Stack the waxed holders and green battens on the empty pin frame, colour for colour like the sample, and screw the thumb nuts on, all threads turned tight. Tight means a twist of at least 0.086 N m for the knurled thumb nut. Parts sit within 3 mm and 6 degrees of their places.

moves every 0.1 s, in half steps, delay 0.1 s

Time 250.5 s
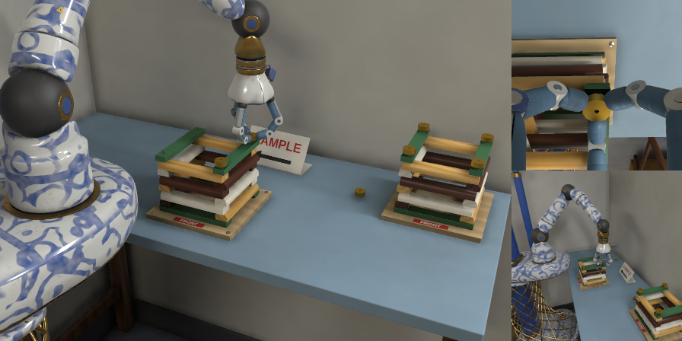C527 R497627537500600500543500410018t500483632i515508632m485509632e428521530

R499500502500568500500
R499500502500568500500
R499500502500566500500
R499500502500568500500i486495490m512490490
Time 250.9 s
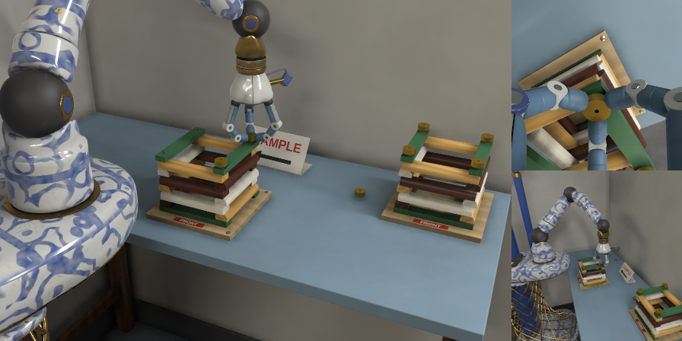C527 R497627537500600500495500400019t500483632i516508633m485510632e426524534

R499500502499568502500e487524525
R499500502499568502500
R499500502500566500500
R500500500498566499500i484497490m511487489
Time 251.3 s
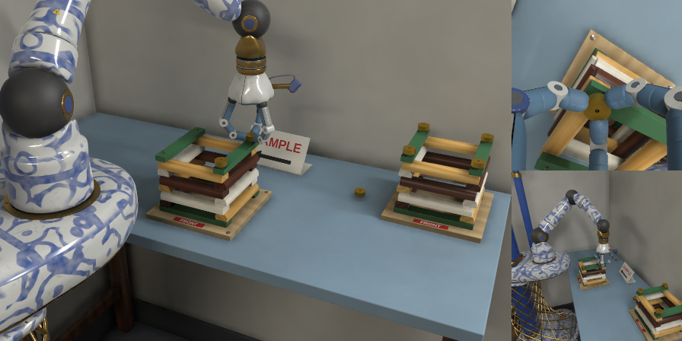C527 R497627537500600500453500412019t500483632i517507632m486511632e424528537

R499500502498564499500
R499500502500550500500
R500500500500534500500i482498490m510486490
R500500500500500500500
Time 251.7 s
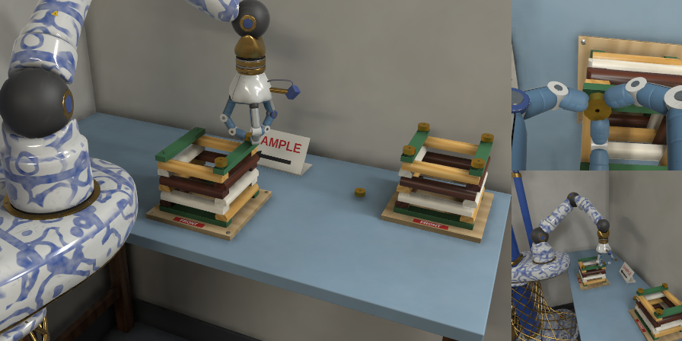C527 R497627537500600500418500442019t500483632i517506632m487511632e422532541

hold
hold
Ri483498490m510486489
hold
Rt500507495i484497490m511487489
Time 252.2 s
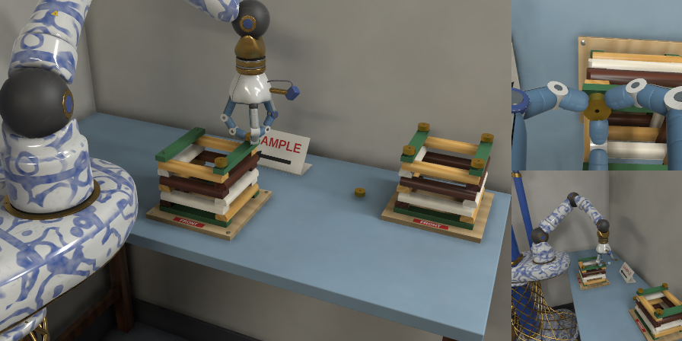C527 R497627537500600500420500440019t500483632i516507632m486510632e422531541

R499500502500502500500t500504498i492499496m505494496
R499500502500506500500t500499500i500499500m501500500
R499500502500506500500i501500500m499500500
Rt500498500i501501500m498500500
R497486501500498500500t500498500m497500500
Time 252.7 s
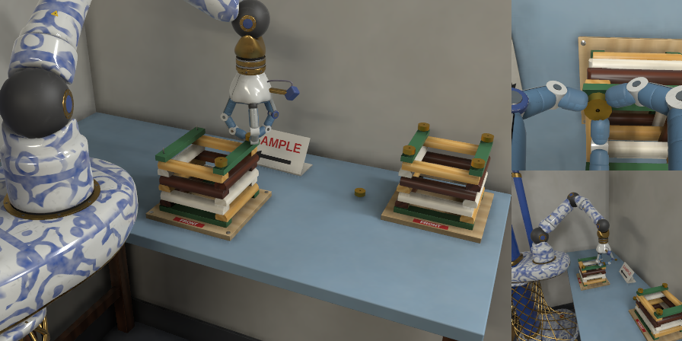C527 R497627537500600500418501443022t500482632i519507633m486512633e422531541

R497466503500490500500t500497500i501502500m497501500
R489460520498466499500t500493500i505505499m493503500
R477466545498436499500i504505499m494502500
R466480565499416502500
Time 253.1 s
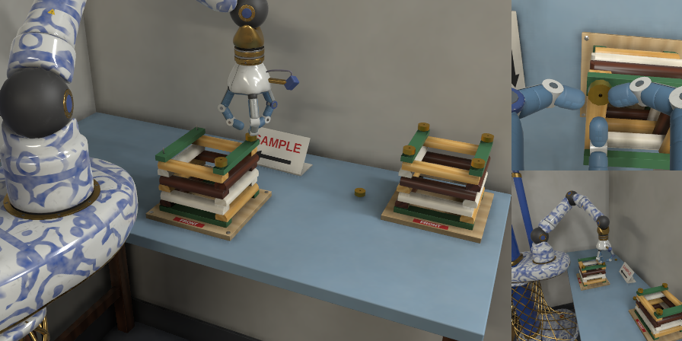C527 R495621540501600500429501429031t500477632i522511633m480513632e418527537

R461494571499406502500m498500500e480486489
R463502574500404500500e483492494
R460506577500402500500
R460512575502402501500
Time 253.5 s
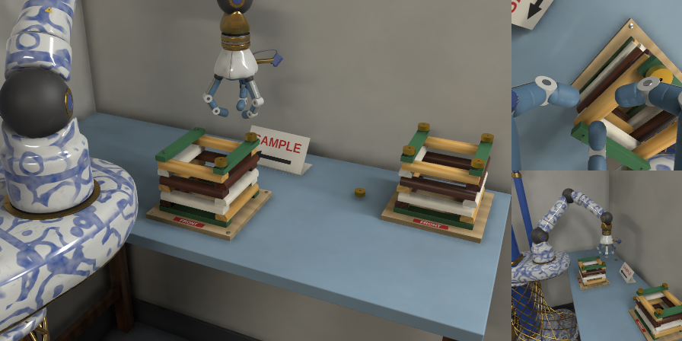C527 R488620554501600499482499402036t500474632i523513632m478513633e415525536

R460522575502404501500
R460530575502404501500
R462536576502402501500
R462540576502402501500e506524521
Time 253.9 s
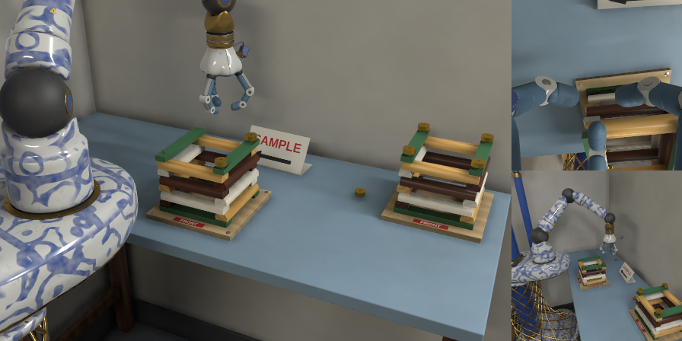C527 R479625572501600499560499420037t500474632i523513632m477513633e415526537

R460542575502402501500
R458542575502404501500
R460540575502404501500
R462540576502404501500
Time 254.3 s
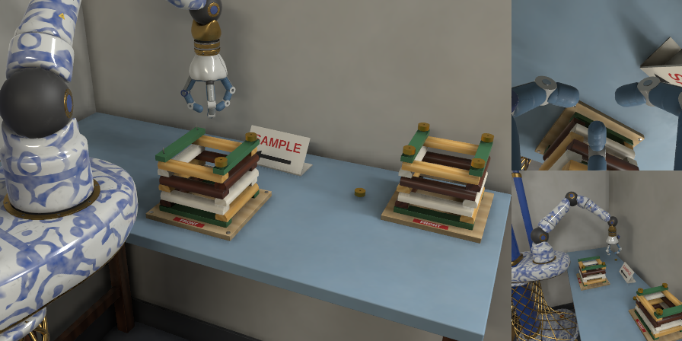C527 R470634589500600499598499480037t500474632i523513632m477513633e417532542

R462540576502402501500
R460540575502402501500
R460540575502402501500
R463542572502406501500
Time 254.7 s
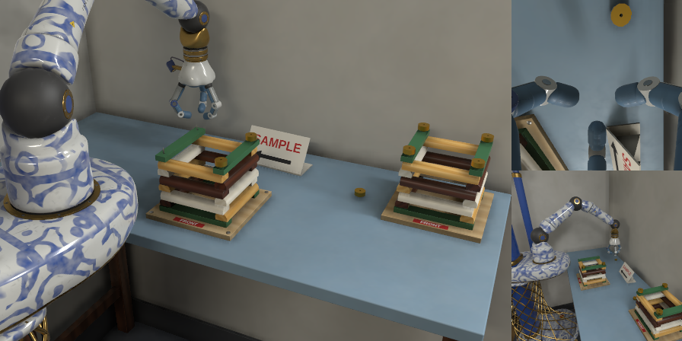C527 R462643605500600500586500551037t500474632i523513632m477513633e420542548

R466546569502412501500e511564531
R475550551502434501500
R485548525502468501500
R496534507502490501500
